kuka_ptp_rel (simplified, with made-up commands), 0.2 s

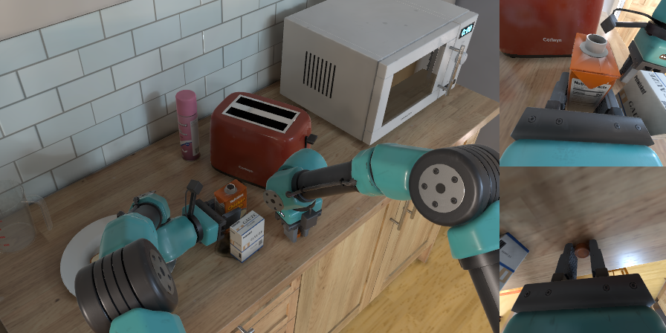R joints -14 53 86 -26 49 -161, 710 -117 14, 0 1 -100, 24 -97 -1, 23. L joints 0 61 68 82 53 52, 793 25 54, 40 -90 -17, -92 -40 0, 42. Camera 27 256 901, 70 -26 -66, -34 -94 1

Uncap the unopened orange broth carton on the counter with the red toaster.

R: PTP_REL {A1 -0.04, A2 0.11, A3 -0.13, A4 -0.13, A5 0.02, A6 0.16}
R: GRIP(44.5)
L: PTP_REL {A1 -0.02, A2 -0.01, A3 0.07, A4 0.04, A5 0.02, A6 -0.18}
L: GRIP(68.4)
